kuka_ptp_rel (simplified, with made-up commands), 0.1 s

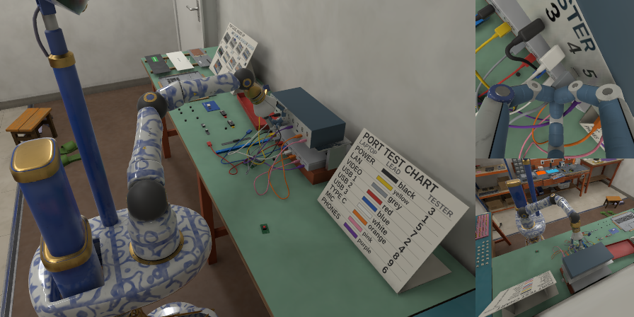R joints -81 69 -90 82 70 59 63, 610 322 975, 55 -2 -83, 34 -91 25, 0, tips 0 -7 134, 6 4 131, -7 6 134. Torso joints 475. Base. Camera 28 -838 1722, 27 77 -57, 94 -35 -3

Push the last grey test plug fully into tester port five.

PTP_REL {A1 0.55, A2 0.23, A3 -0.09, A4 -0.72, A5 0.20, A6 0.32, A7 0.13}
GRIP(5.2)
SET_index({index_x -1.0, index_y 0.0, index_z -0.4})
